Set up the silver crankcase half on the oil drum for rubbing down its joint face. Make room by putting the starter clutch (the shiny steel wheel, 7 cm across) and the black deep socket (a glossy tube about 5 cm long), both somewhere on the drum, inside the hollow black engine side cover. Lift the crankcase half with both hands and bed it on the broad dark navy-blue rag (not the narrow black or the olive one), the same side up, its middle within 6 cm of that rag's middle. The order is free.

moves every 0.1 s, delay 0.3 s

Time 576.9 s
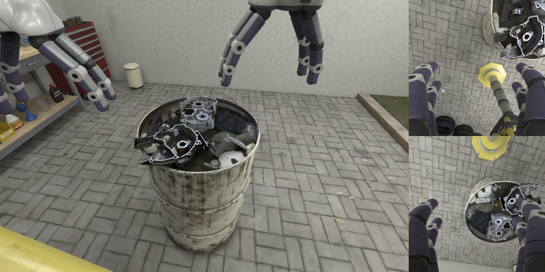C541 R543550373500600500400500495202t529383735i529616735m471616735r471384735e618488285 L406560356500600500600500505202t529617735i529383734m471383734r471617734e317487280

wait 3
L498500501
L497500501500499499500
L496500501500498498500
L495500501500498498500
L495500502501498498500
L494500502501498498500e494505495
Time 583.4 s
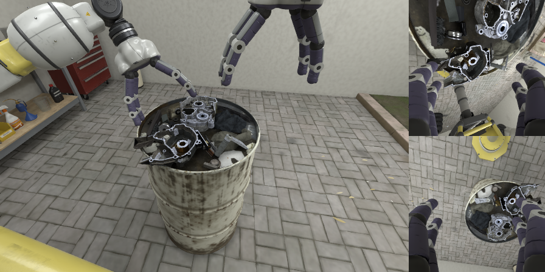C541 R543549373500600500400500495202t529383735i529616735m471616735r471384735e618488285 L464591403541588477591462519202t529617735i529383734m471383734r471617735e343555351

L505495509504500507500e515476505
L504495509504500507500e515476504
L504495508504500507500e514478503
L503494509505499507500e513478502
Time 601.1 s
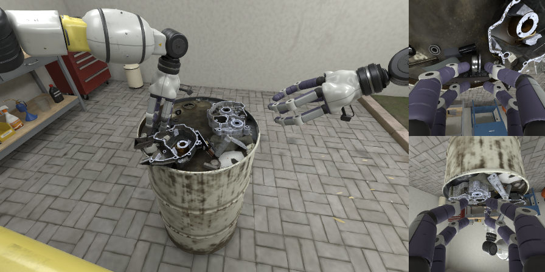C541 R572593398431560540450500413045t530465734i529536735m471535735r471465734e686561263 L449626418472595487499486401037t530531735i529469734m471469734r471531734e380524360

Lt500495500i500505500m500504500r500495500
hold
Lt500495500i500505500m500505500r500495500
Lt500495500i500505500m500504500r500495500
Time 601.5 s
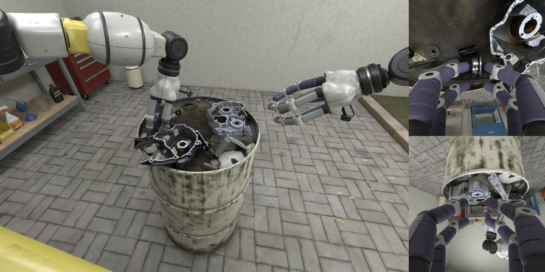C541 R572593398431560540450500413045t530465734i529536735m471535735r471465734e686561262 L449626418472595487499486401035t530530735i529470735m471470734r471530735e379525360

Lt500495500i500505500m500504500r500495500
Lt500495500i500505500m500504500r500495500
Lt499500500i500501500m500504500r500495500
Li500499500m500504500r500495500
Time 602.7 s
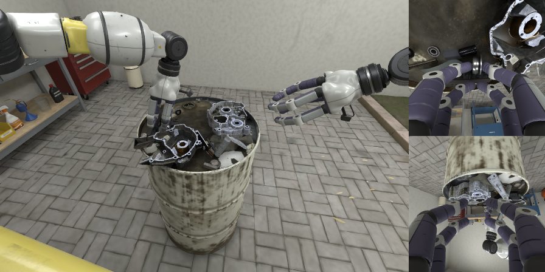C541 R572593398431560540450500413045t530465734i529536735m471535735r471465734e686561262 L449626418472595487499486401022t529523735i529476735m471486734r471511735e379525360

Lm500506499
Lm500508499
Lt500494498i500508497m500510496r500490495
Lt500485494i500521492m500522489r500477488
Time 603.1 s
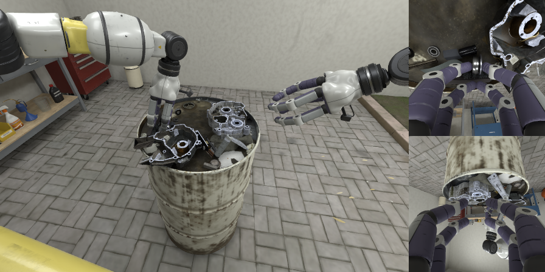C541 R572593398431560540450500413045t530465734i529536735m471535735r471465734e686561262 L449626418472595487499486401022t529523735i529476735m471488736r471510737e379525360

Lt500477490i500532486m500533482r500465481
Lt500476490i500533485m500536481r500463480
Li500533485m500535481
Lr500464480
hold
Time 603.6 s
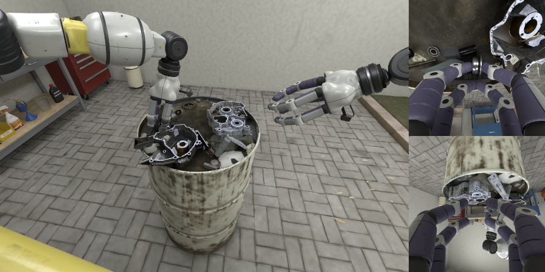C541 R572593398431560540450500413045t530465734i529536735m471535735r471465734e686561262 L449626418472595487499486401016t529520734i529478734m471489735r471508736e379525360

hold
L500492500
L500485500
L501478500
L501474500
L500469500
L500466500e502485495
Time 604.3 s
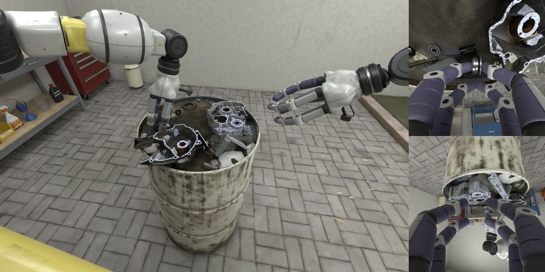C541 R572593398431560540450500413045t530465734i529536735m471535735r471465734e686561262 L449623418472595487499486401016t529520734i529478734m471489735r471508736e379523359

L500470500e503486495
L501476501e503489496
L500488500e503495499
hold
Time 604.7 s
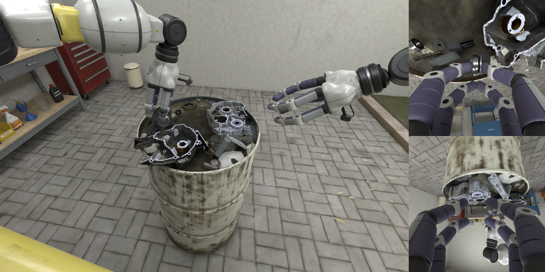C541 R572593398431560540450500413045t530465734i529536735m471535735r471465734e686561262 L449610418472595487499486401016t529520734i529478734m471489735r471508736e379518357

hold
hold
L506499492
L511499482
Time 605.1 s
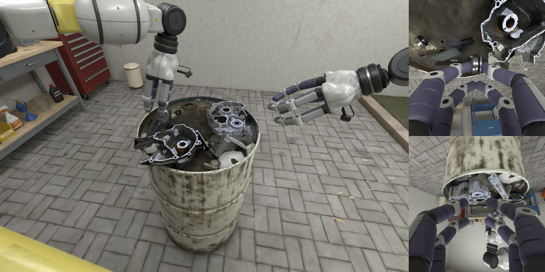C541 R572593398431560540450500413045t530465734i529536735m471535735r471465734e686561262 L449606418472595487499486401016t529520734i529478734m471489735r471508736e380516357

L518499471499501501500
L522499465499501502500
L526500460498501502500e511491499
L527499458498501502500e514490499
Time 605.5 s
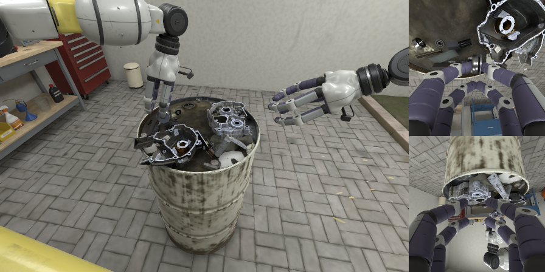C541 R572593398431560540450500413045t530465734i529536735m471535735r471465734e686561262 L452606413472595487499486401016t529520734i529478734m471489735r471508736e380515356

L528499456497501502500e516492500
L528500457e516493500
L527504458497500501500
L524509461497500501500
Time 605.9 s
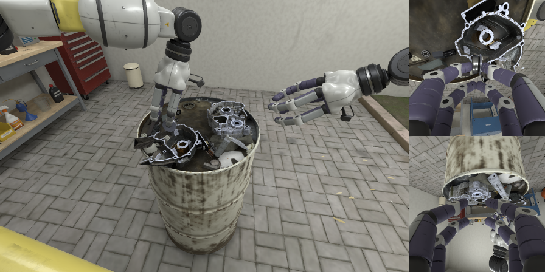C541 R572593398431560539450500413045t530465734i529536735m471535735r471465734e686561263 L462606396468594488497486401016t529520734i529478734m471489735r471508736e385511356

L516520475
L507529490498500500500e506512507
L501528499e502512506
L500520500e499510505
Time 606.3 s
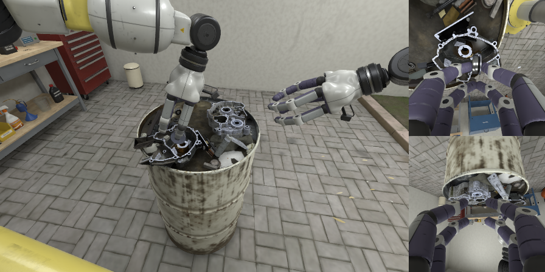C541 R572593398431560540450500413045t530465734i529536735m471535735r471465734e686561263 L472608380465593487496485401016t529520734i529478734m471489735r471508736e391510357

L500515500e498507503
L500513500
L500508500
hold
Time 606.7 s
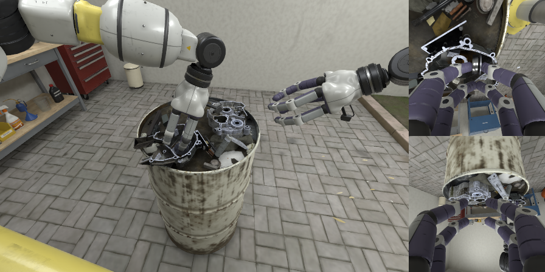C541 R572593398431560540450500413045t530465734i529536735m471535735r471465734e686561262 L473619378464592485497483402016t529520734i529478734m471489735r471508736e393514359

hold
L499508500
hold
L499505500
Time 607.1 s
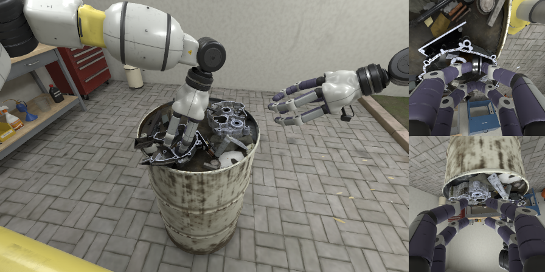C541 R572593398431560540450500413045t530465734i529536735m471535735r471465734e686561263 L473620379463592485497483402016t529520734i529478734m471489735r471508735e394514359

L498504500t500483493i500525490m500527487r500473487
L498503500t500494498i500509497m500510496r500490496
Lt500501500i500499500m500499500r500501500
Lt500503500i500497500m500497500r500503500
Lt500505499i500496499m500496499r500505500
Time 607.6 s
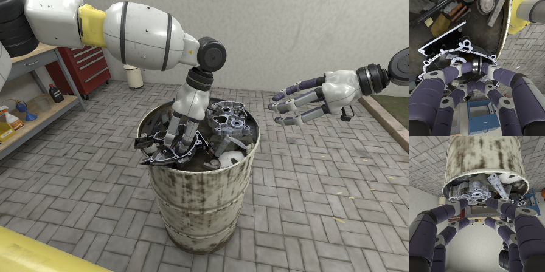C541 R572593398431560540450500413045t530465734i529536735m471535735r471465734e686561263 L473620379464592485497483402017t529520734i529478734m471489735r471508735e394514359

L499503500t500511500i500489500m500485499r500523500
Li500492500m500486499r500527500
Lt500502500i500498500r500525500
L500499500t500497500i500504500m500497500r500505500
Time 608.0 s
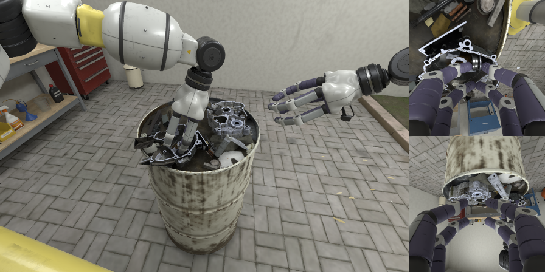C541 R572593398431560540450500413045t530465734i529536735m471535735r471465734e686561263 L473620379465592485497483402026t529525734i529474734m471484735r471510734e393515359

L500492500r500496501
L500484500r500493500
L500476500r500496500
L500473500r500498500
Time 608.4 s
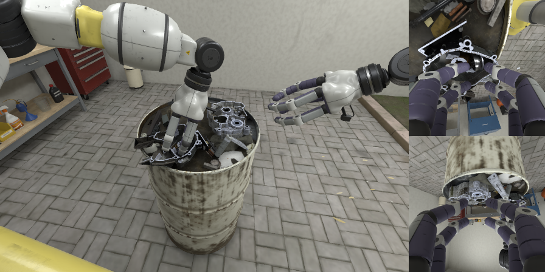C541 R572593398431560540450500413045t530465734i529536735m471535735r471465734e686561262 L473620379465592485497483402034t529530735i529470734m471472735r471534734e392514359

L500476500e500488494
L500482500e501490495
L500490500e502495498
Le502498500
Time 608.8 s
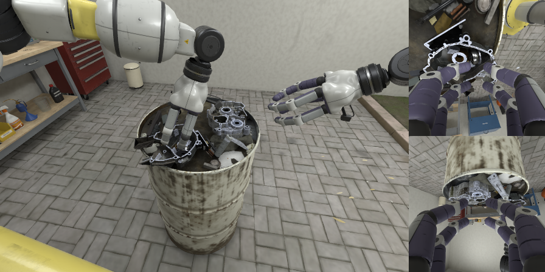C541 R572593398431560540450500413045t530465734i529536735m471535735r471465734e686561262 L473610379466593485496483401032t529529735i529472734m471472735r471529734e391510356

hold
hold
Li500499500m500499500
Lt500512504i500487504m500487504r500513504
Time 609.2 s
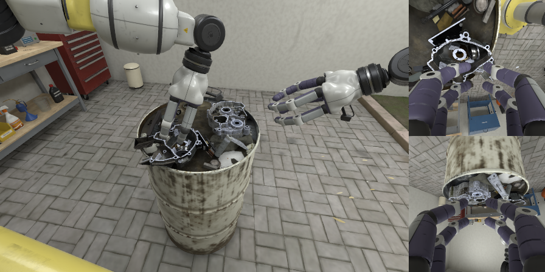C541 R572593398431560540450500413045t530465734i529536735m471535735r471465734e686561262 L473607379465593485497483402032t529529735i529472734m471472735r471529735e391509356

Lt500537508i500459508m500459508r500541508
Lt500564504i500439504m500432503r500569503
Lt501570496i500436497m500430496r500570496
Lt501544493i500450492m500452492r500548492
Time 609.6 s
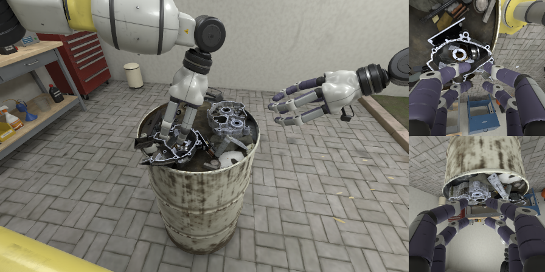C541 R572593398431560540450500413045t530465734i529536735m471535735r471465734e686561262 L473607379465593485497483402048t529537738i529464737m471464738r471536737e391509356

Lt500522494i500472494r500522494
Lt500510497
hold
hold
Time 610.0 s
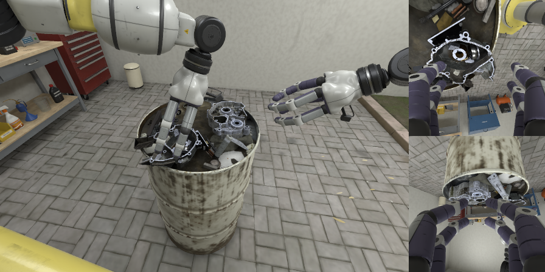C541 R572593398431560540450500413045t530465734i529536735m471535735r471465734e686561262 L473607378465593485497483402197t530612736i529389736m471387736r471613736e391509356

Lt500498501
L500500501t500490501i500506500m500506500r500494500
L499501505501503500500t500485500i500512500m500512500r500488500
L497503511501508500500t500489499r500489499
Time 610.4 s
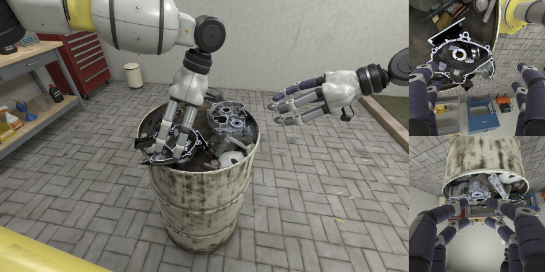C541 R572593398431560540450500413045t530465734i529536735m471535735r471465734e686561262 L473607379465593485497483402202t530620734i529383735m471384735r471617735e391509356

L495504517502512501500t500492499i500510499m500510499r500489499
L494505522504515501500t500494500i500510499m500510499r500489500
L494506525505517501500t500494500i500511499m500511499r500487500
L494506526505518501500t500494500i500512500m500512500r500487500e497500499
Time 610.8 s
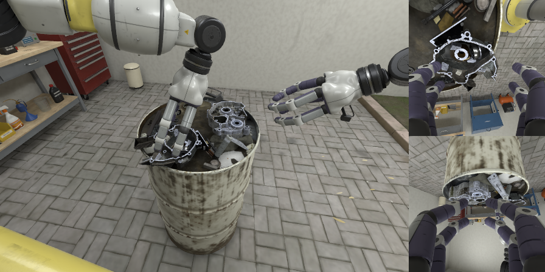C541 R572593398431560540450500413045t530465734i529536735m471535735r471465734e686561263 L472608382464593489489484402184t530605735i529396735m471396735r471604734e392510356

L493507528505518501500t500493500i500513500m500512500r500488500e495499498
L493506527505518500500t500492500i500513500m500513500r500487500e492500498
L493505527505518500500t500492500i500513500m500512500r500487500
L493505527505518500500t500491500i500513500m500513500r500487500
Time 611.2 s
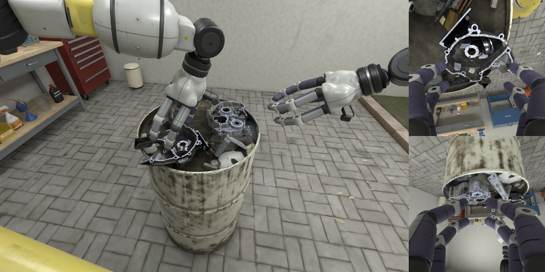C541 R572593398431560540450500413045t530465734i529536735m471535735r471465734e686561262 L470610393462592503465488407160t530596735i529410734m471410734r471588734e391511356

L493506527505518501500t500491500i500513500m500513500r500487500
L492506527506518500500t500490500i500513500m500512500r500487500
L492506527506518500500t500490500i500512500m500512500r500488500
L491506527505518500500t500489500i500512500m500512500r500488500
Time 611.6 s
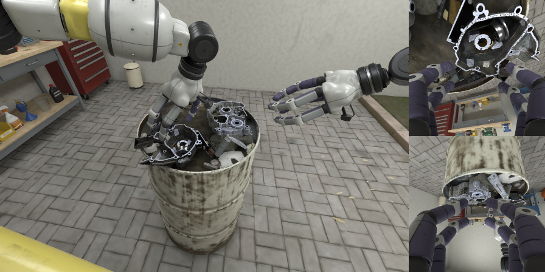C541 R572593398431560540450500413045t530465734i529536735m471535735r471465734e686561262 L467613405464592517442493419132t530585735i529427734m471426734r471572734e386512356

L492507527505518500500t500489500i500512500m500512500r500488500e480503496
L492507527505518500500t500489500i500512498m500512500r500488496
L492507526505517500500t500488500i500512491m500512492r500488489
L493505523505516500500t500488500i500511485m500512485r500487478
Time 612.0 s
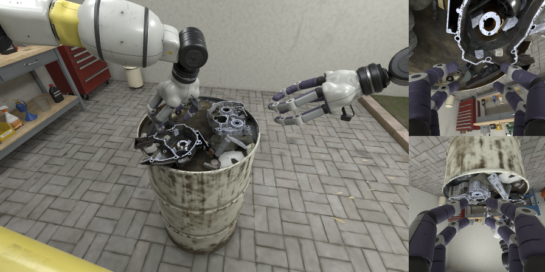C541 R572593398431560540450500413045t530465734i529536735m471535735r471465734e686561262 L464615417470590532423496436104t530572734i529442734m471442734r471557734e379514355

L494504518504512500500t500488500i500512480m500513478r500489481
L495503513503509499500t500488494i500511486m500511485r500490489
Lt500488486i500509492m500509492r500497497
L499501502t500489482i500502498m500502498r500495500
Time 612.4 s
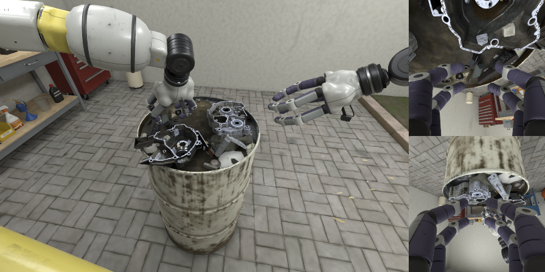C541 R572593398431560540450500413045t530465734i529536735m471535735r471465734e686561262 L461618428478588543410498456071t530556735i529459722m471459723r471538717e371517354

L501500500501500500500t500488483i500503499m500503499r500497500
Lt500490490
Lt500496498r500498499
Lt500500502i500509497m500509497r500491496
